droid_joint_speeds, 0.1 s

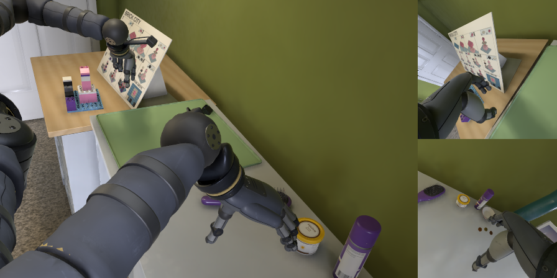R joints 67 109 -56 135 -108 73 -119, 370 -449 1051, 0 0 -100, 88 -48 0, 96, tips 15 -12 123, 21 106 124, 4 106 125, -13 107 122, -28 104 102. L joints 92 55 -97 109 55 -97 108, 546 324 960, 0 0 -100, -57 -82 1, 42, tips 14 -19 124, 24 -75 126, 6 -75 125, -10 -40 66, -21 -39 60. Torso joints 678. Base. Camera 54 -700 1492, 54 63 -56, 80 -60 9

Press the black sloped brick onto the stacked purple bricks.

[-0.01, 0.00, 0.04, -0.01, 0.03, 0.01, -0.02, 0.00, 0.000, 0.000, 0.000, 0.000, 0.000, 0.000, 0.000, 0.000, 0.000, 0.000, 0.000, 0.000, 0.000, 0.000, 0.000, 0.05, -0.58, -0.11, -0.59, 0.00, 0.34, -0.28, 0.57, 0.000, 0.000, 0.000, 0.000, 0.000, 0.000, 0.000, 0.000, 0.000, 0.000, 0.000, 0.000, 0.000, 0.000, 0.000, -0.010, 0.000, 0.000, 0.00]
